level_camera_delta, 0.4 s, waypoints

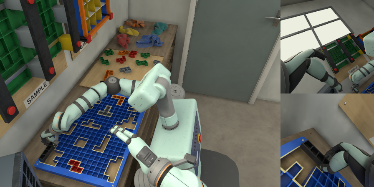R -419 891 655, 0 100 -2, -97 1 25, 19, tips 13 23 104, 17 55 105, 4 55 105. L -30 480 362, -50 58 65, 59 77 -24, 81, tips 13 10 103, 18 -89 104, 3 -90 105. Base. Camera 954, 1 65 76, 100 -2 0

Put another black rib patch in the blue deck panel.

R500512499500500500485t501515496i501490498m499495499 L500500500 B500500500
